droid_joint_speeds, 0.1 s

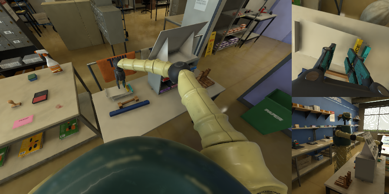R joints 87 -9 76 60 -81 -73 34, 768 336 92, -6 9 -99, 54 -84 -11, 38. Torso joints 763. Base. Head 8 51. Camera 125 10 765, 62 8 -78, 14 -99 0

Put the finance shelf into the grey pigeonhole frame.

[0.04, 0.13, -0.04, 0.02, 0.06, 0.01, -0.13, 0.66, 0.000, 0.000, 0.000, 0.00, 0.00, 0.00]
